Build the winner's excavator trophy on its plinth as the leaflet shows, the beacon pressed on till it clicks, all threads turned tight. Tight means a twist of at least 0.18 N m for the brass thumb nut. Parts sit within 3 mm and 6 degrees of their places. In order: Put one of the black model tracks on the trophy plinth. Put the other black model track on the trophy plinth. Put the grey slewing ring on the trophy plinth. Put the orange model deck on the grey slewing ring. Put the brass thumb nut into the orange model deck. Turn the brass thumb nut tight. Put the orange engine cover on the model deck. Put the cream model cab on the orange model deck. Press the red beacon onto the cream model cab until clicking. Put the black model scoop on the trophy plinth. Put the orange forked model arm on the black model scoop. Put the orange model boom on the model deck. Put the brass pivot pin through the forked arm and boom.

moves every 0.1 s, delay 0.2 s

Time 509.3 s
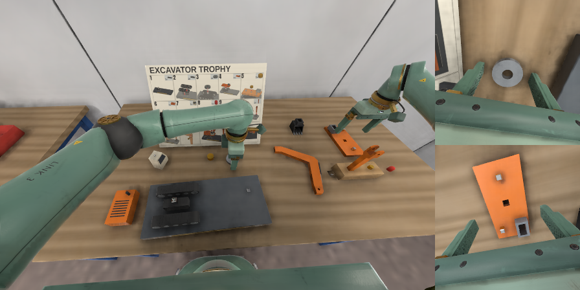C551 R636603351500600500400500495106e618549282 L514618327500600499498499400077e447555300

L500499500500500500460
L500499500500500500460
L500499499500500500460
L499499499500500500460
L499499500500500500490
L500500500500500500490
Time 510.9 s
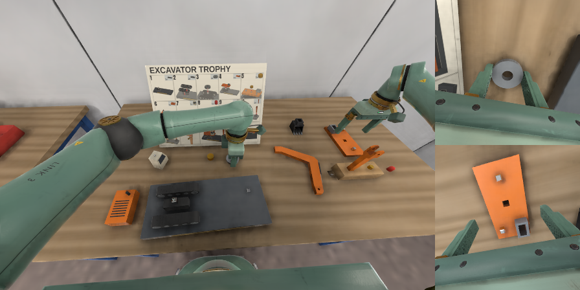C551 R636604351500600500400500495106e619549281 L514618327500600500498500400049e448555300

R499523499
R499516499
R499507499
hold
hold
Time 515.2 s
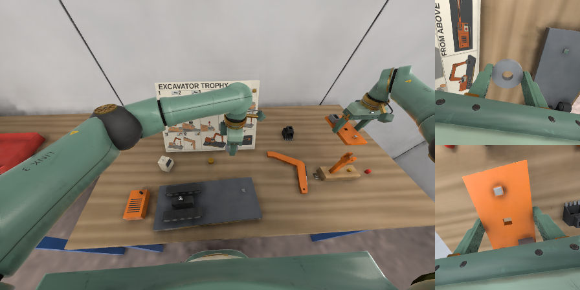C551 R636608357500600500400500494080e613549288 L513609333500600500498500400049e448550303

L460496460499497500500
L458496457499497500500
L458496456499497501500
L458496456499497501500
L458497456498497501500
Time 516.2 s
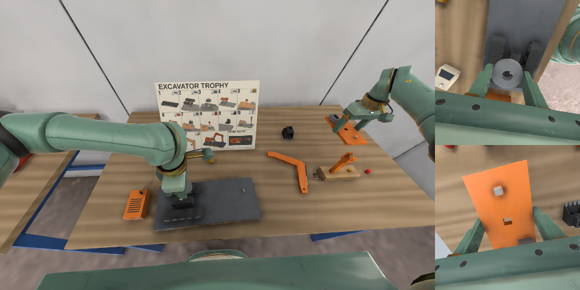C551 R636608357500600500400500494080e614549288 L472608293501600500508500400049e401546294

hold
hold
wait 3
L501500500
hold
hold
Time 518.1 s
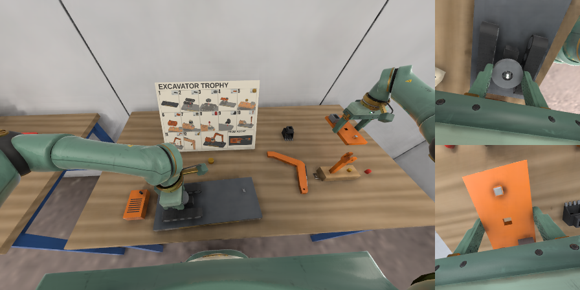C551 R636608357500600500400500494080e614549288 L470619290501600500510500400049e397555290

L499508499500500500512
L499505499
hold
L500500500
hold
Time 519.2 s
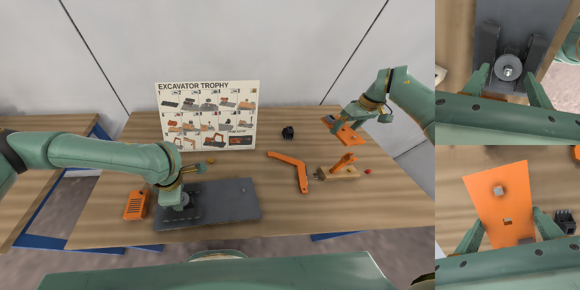C551 R630608355501600500402501478080e616549285 L469615290501600500510500400061e397554290

R460498487500469501500 L458462510500500500496e463475470
R461498488500469501500 L454464511e463480464
R461498488500469500500 L454465511499500501497
R461497488499468500500 L454464511
R462497488499469501500 L454464511
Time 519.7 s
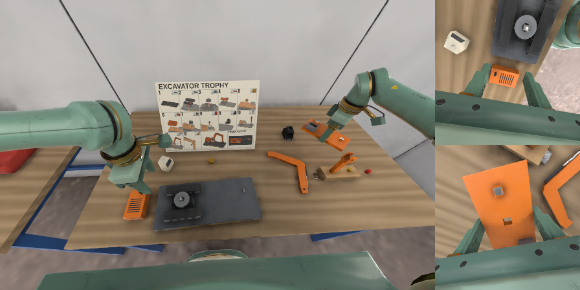C551 R610607349501600501430501429080e622550278 L449593295501600500510500400054e380538278

R461497488500469501500 L454465511500500500500
R461497488500469500500 L455470511
R462497489500469500500e496496507 L464487508
R462498489500469501500e495496508 L475503506500500501497
R461498488500469501500 L486506503
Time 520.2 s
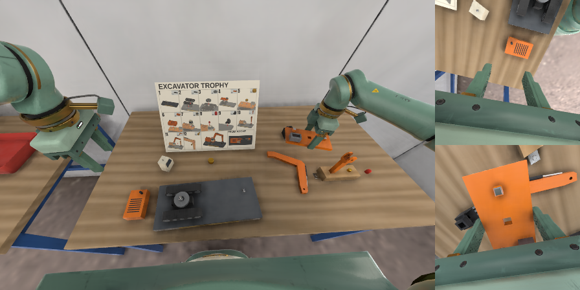C551 R588606342501600500482500402080e622549279 L425576301502600500510500401054e368530259

R461497488500469500500
R462497488500469500500
R462498488500470500500 L500500500
R462497488500470500500
R462497488500470501500
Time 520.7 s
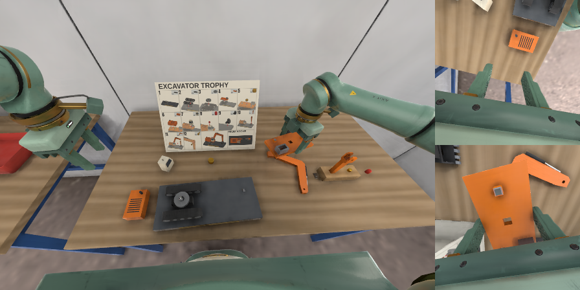C551 R567605336501600500540500408080e618548284 L420578302501600500510500400051e366531254

R461497488500469501500
R462498488500470500500
R462498487500469500500
R462497488500469501500
R462497488500470500500
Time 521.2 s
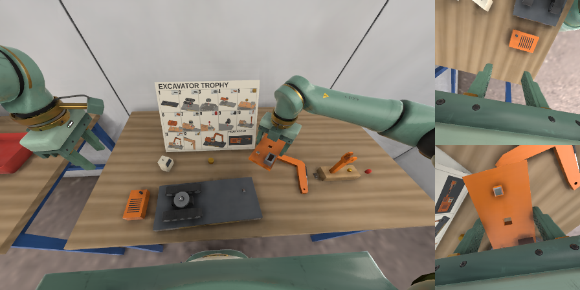C551 R546605330501600500584499446080e609547293 L420578302500600500510500400051e366531255

R461497488500470500500
R461498487500469501500
R462498487500469501500
R462497487500469500500
R462497488500470500500
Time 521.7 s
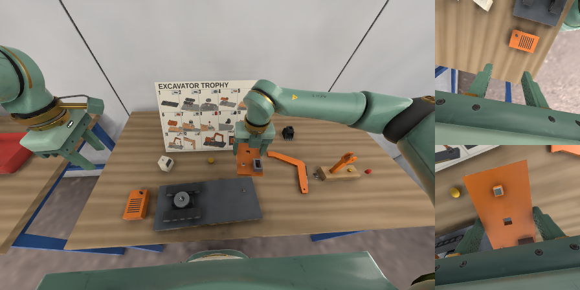C551 R526604323500600500600500502080e595545302 L420578302500600500510500400051e366531255

R462497488500470501500
R461498487500469501500
R462498488500470500500
R462498488500469500500
R462498487500469501500
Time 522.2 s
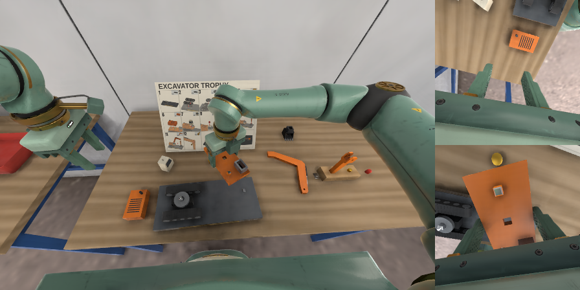C551 R504603317500600500582500558080e577542309 L420578302500600500510500400051e366531255

R461498487500469501500
R462499487500470501500
R462500487500470501500
R462502488500469501500
R464504488500470501500
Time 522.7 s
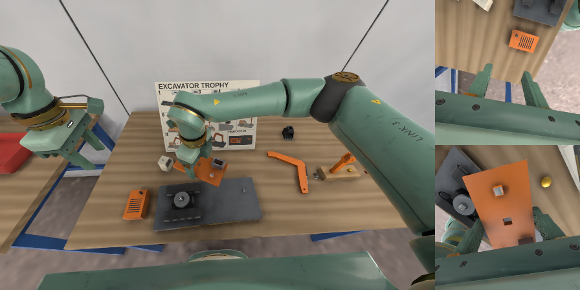C551 R484603311500600499536500593080e556539311 L420578302500600500510500400051e366531255

R473509491500475501500
R483511494500481501500
R493508497500490500500
R498502499501497500500
hold
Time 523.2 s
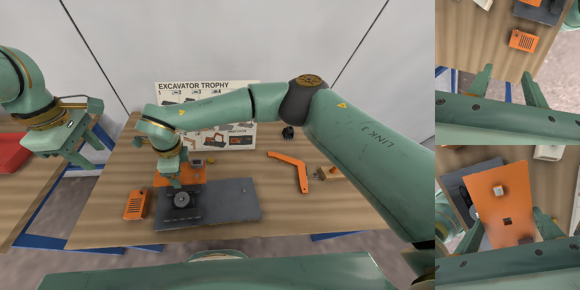C551 R469607307500600499491501600080e540539308 L420578302500600500510500400051e366531255

hold
hold
hold
R501500500
hold
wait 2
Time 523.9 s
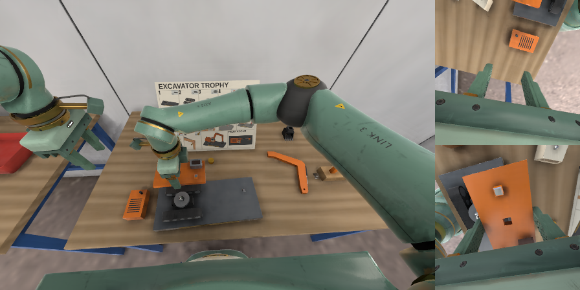C551 R469608307500600500490500600080e539539308 L420578302501600500510500400051e366531255

R502500489
R504500479
R504500474e502505500
R504500473500499500500
R504501475
R504502478
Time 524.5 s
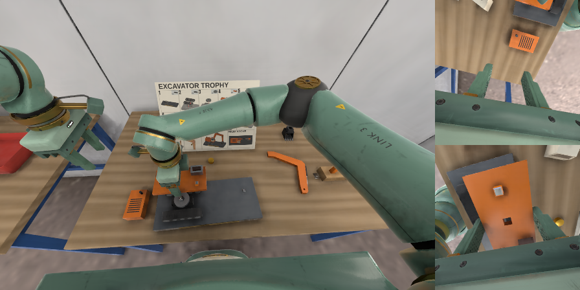C551 R470608299500600500490500600080e540540308 L420578302501600500510500400051e366531255

R502507487500500499500
R501514495
R500517499
R500517500
R500513500
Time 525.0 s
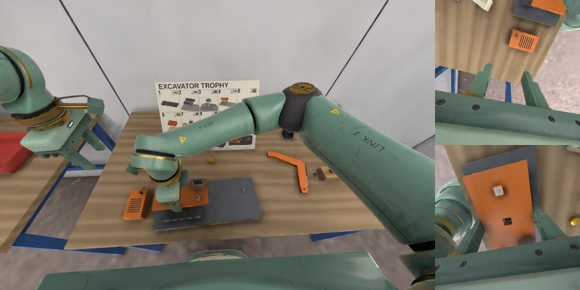C551 R471612291501600500490500599080e539543308 L420578302501600500510500400051e366531255

R500509500
R500504499
hold
hold
R501503500
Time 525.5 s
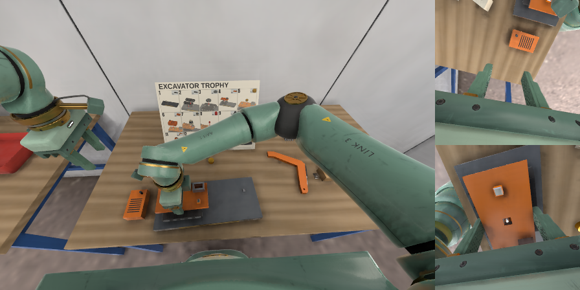C551 R471618291501600500490500599080e538547307 L420578302501600500510500400051e366531255

R501506500500500500510
R501505500
hold
hold
hold
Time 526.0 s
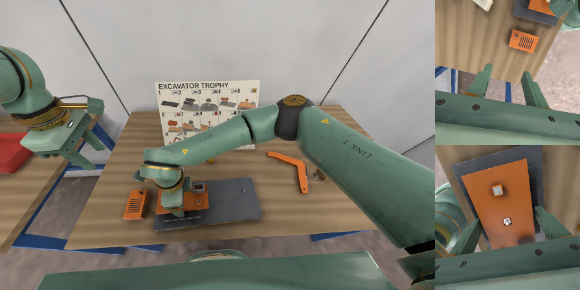C551 R471620291500600500490500599090e538548307 L420578302501600500510500400051e366531255

hold
R500485500
R502470500
R513461503
R527461506500501500500 L502500500500499500500
R542470511e543482508 L513505506500493500500
R554481514500501500491 L526511512500486500500
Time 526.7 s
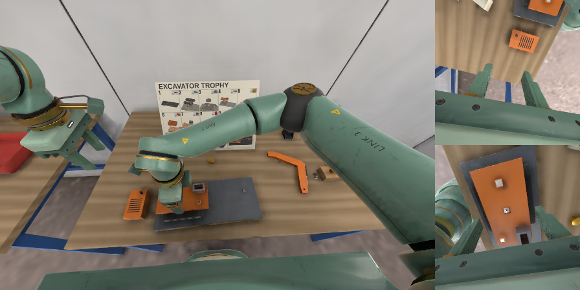C551 R473610291500600500490500599090e541541309 L420578302501600500510500400051e366531255

R559488516 L538519518500479500500
R559489516499501499478 L545524521500474500500
R558489515 L548528522500472500500
R558489515500501499485 L548529522500471500500
R559488515500502499500 L548530523500471500500
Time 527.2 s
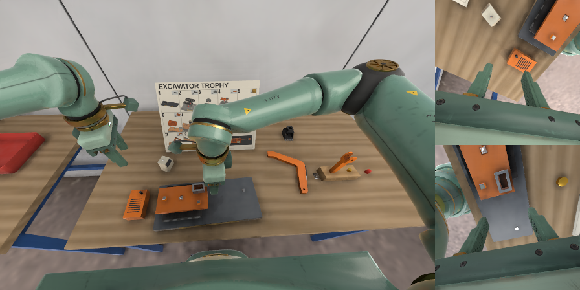C551 R501598298499600500491500600066e570533310 L435586310500600499539499408051e374532270

R560488515499501499491 L548530523501471499500
R559490515500501499500 L548531522501471499500
R556493514500501499500 L548530522501471499500
R544504511 L549530523501471500500
R530513508500501499500 L549530523501471500500
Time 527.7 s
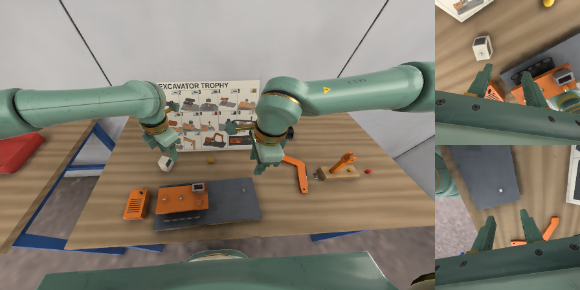C551 R532592306499600500493500600042e602527298 L461603322500600499581499441051e396538292

R515511504 L547530523501472499500
L544530522501473499500
L534529516501476499500
L522526510501482499500
L511516505501490499500
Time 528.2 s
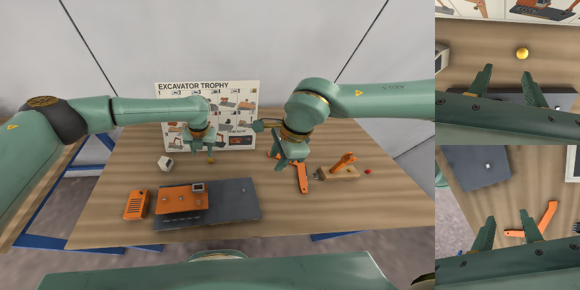C551 R545595309500600500495500600042e613528289 L487620334500600499600500491051e424546303

hold
hold
hold
L500502499500497500500
L499505499500494500500
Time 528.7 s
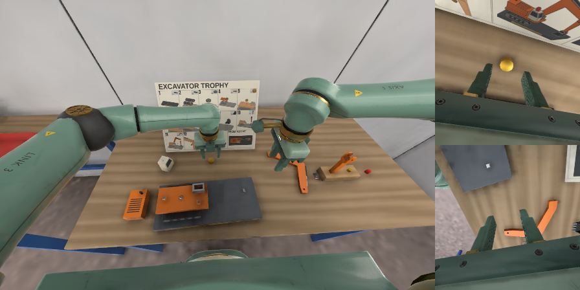C551 R545595309500600500495500600042e613528290 L493627337500600500600500508051e432551303

L499513499500494500500
L499519499500496500500
L500519499
L500515500
L499508500
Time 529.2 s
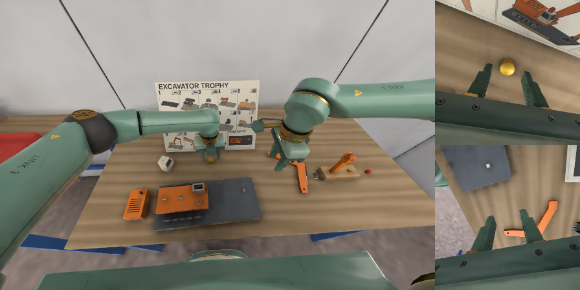C551 R545595309500600500495500600042e613528290 L493633337500600499599500516051e433554302

hold
hold
L500499500501500500460
L500500500500500500460
L500500499500500500467
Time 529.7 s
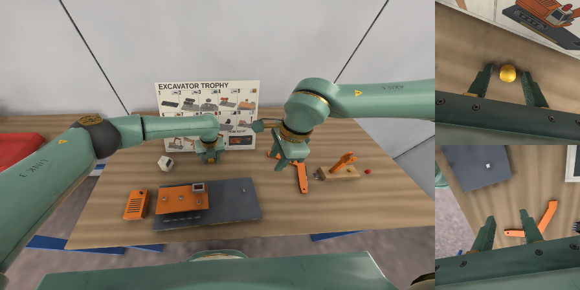C551 R545595309500600500495500600042e613528290 L492637337500600499599500516051e434557302

hold
hold
hold
L500487500500501500500
L499473498500504500500
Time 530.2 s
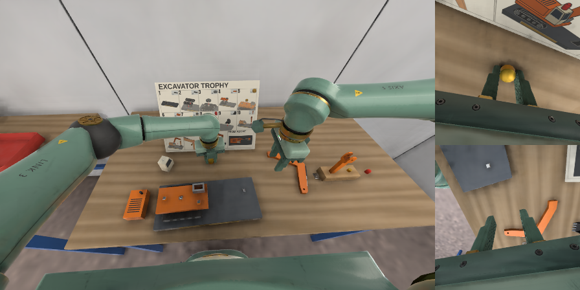C551 R545595309500600500495500600042e613528290 L492637337501600500599499516025e433557302

L494463487500513500500
L488460474500521501500
L483463464500525501500
L480468458499526501500
L479471455499526500500
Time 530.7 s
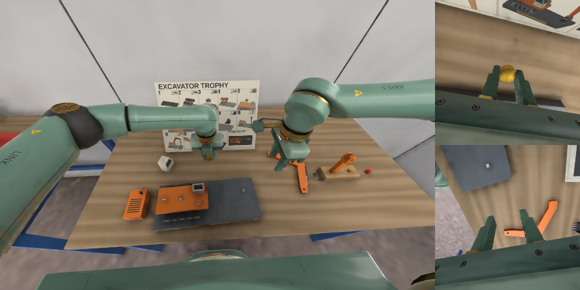C551 R545595309500600500495500600042e613528290 L490623331501600501600500498025e425548303

L479472455499526500500
L478474454499526501500
L478478453499526501500
L478488452499526501500
L479499455499525501500
